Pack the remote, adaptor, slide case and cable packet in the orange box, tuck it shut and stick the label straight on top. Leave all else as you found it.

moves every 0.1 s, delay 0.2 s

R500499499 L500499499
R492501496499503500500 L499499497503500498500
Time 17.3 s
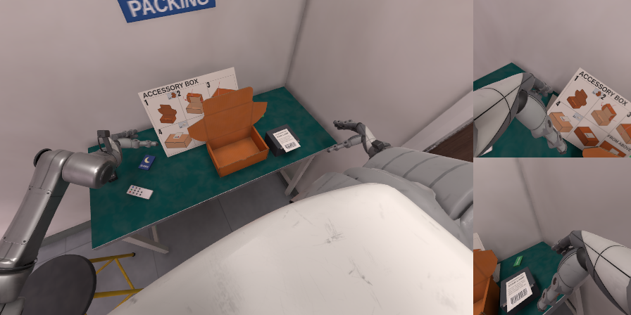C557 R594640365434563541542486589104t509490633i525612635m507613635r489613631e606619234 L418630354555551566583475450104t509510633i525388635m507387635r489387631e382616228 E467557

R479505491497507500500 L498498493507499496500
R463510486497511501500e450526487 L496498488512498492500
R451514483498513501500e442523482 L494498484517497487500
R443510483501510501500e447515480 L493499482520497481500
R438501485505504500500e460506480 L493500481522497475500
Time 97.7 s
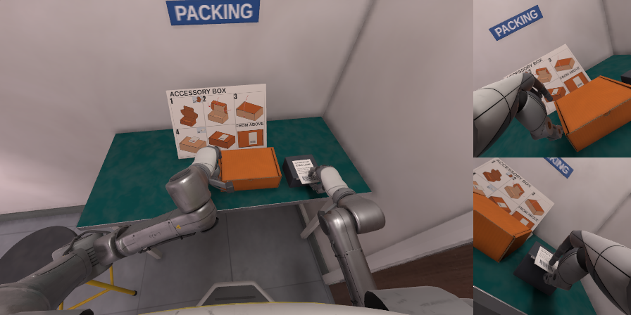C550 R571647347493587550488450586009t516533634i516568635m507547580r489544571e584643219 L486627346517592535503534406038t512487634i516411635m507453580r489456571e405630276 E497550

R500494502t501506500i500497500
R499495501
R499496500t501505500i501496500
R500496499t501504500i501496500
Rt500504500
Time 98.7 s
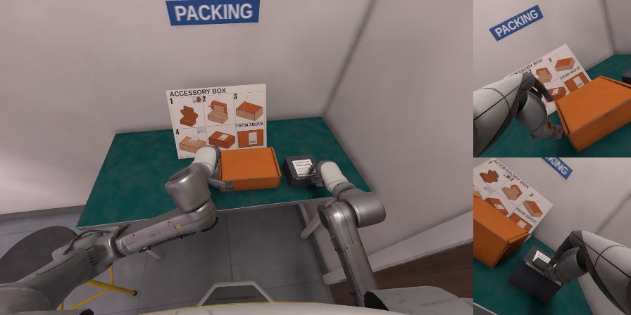C550 R570644349493587550488450586000t517543634i517561635m507547580r489544571e584643222 L486627346517592535503535406038t512487634i516411635m507453580r489456571e405630276 E497550

Rt501506498i501495498r500500499
Rt501514494i502488494m500500497r500500497
Rt502522490i503481491
Rt502520491m500500496r500500497
Rt502518492m500500497r500500497
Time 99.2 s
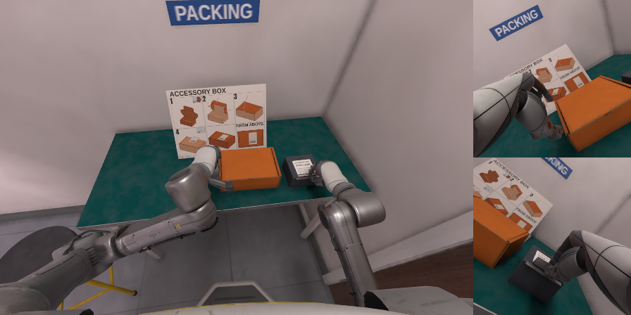C550 R570644349493587550488450586000t518546634i518558635m507547578r489544570e584643222 L486627346517592535503534406038t512487634i516411635m507453580r489456571e405630276 E497550

Rt503519492i492481491m500500497r500500497
R499495499t504521491i491481490m500500497r500500497
R499489501i495481490m500500497r500501497
R499485503i503483492m500500497r500501497
R499484504
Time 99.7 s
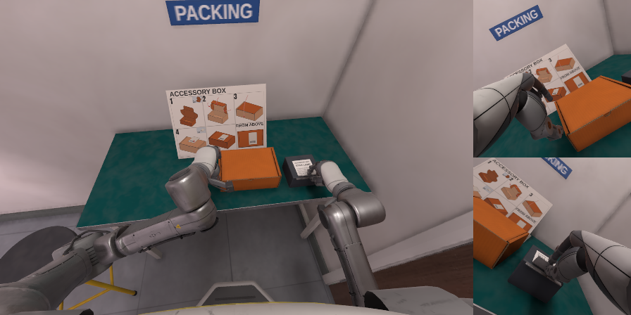C550 R570644349493587550488450586000t518546634i518557635m507547574r489544565e584644222 L486627346517592535503535406038t512487634i516411635m507453580r489456571e405630276 E497550

R499481505502500500500m500500497r500501497
R498479505504500500500t505519492i499482491m500501497
R498478505504500500500t505517493i498481491r500501498
R499478505504500500500t505518492i499481491m500501499r500501499
R499476503505500501500t505518492i503483493
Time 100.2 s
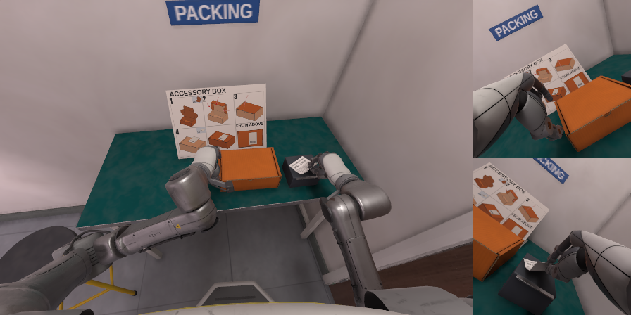C550 R570634352493585552488447584000t518547633i518558635m507548568r489545561e586644229 L486627346517592535503535406038t512487634i516411635m507453580r489456571e405630276 E497550

R499473502506500501500t506519492i503482492
R496470501507500501500t505518492i500481491
R493471501508500501500t505518492i503482492
R483478503507500501500t506518492i502481491
R471487506506501501500t506518492e480505510
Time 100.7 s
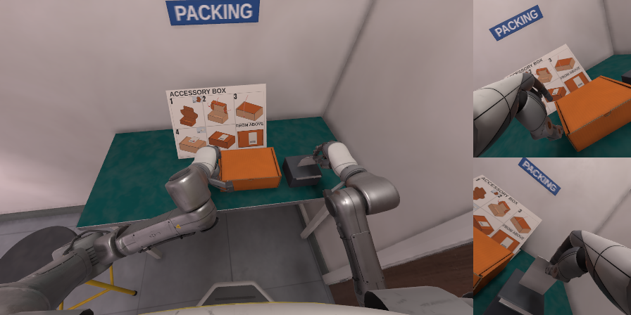C550 R569622354492580559489440579000t518548633i519558635m507548568r489546560e586644233 L486627346517592535503535406038t512487634i516411635m507453580r489456571e405630276 E497550

R462496508505501501500t506518492i504482492e482504509
R458501508505501500500t506518492i503482492e485503507
R456502508505500500500t506517493i500480491e485503509
R455502508505500501500t506516493i497480490e485503510
R455503508505500501500t506517493i503482492e485502511
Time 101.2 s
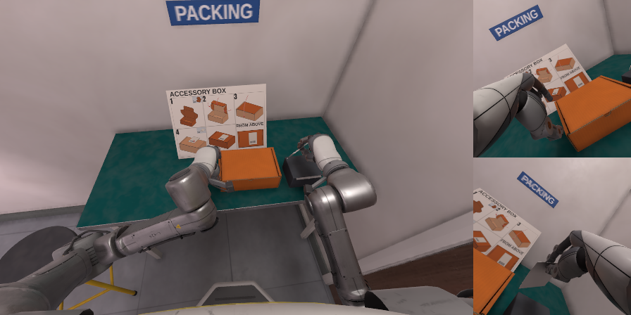C550 R553616359492573568491432572000t518548633i521558635m507548568r489546560e577647238 L486627346517592535503534406038t512487634i516411635m507453580r489456571e406630276 E497550

R455503509505500501500t506518492e485502512
R456503509504500501500t506518492e486501514
R456504508504500501500t506517493e487501516
R461503507504500500500t506517493e490500516
R468502506504500500500t506517493i503481492e493500515
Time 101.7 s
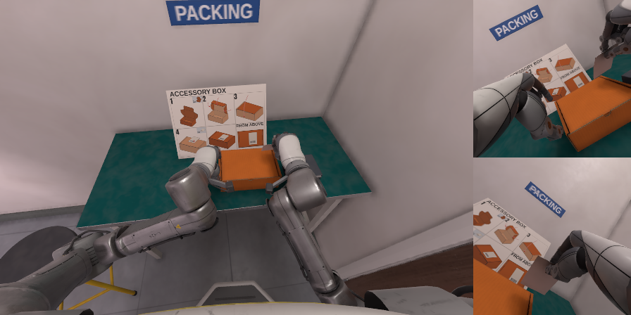C550 R530618364492568573492426567000t518548633i518558635m507548568r489546560e569648244 L486627346517592535503535406038t512487634i516411635m507453580r489456571e406630276 E497550

R480500503t506517493e497499511
R492500501t506517493e500499505
Rt506517493e501499502
R501500499t506517493
Rt506517493
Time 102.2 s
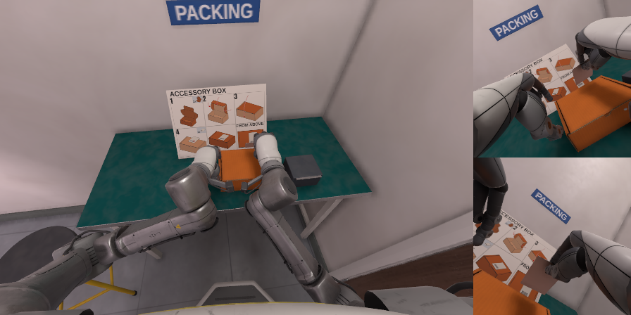C550 R518619366493564576492424564000t518548633i518558635m507548568r489546560e566647248 L486627346517592535503535406038t512487634i516411635m507453580r489456571e406630276 E497550

R501506500500499503500t506517493e506500500
R501514501499499507500t506517493e513499499
R501518502499499508500t506517493e514499498
R501516501500499506500t506517493e511499498
R501514498500499503500t506517493e509500497
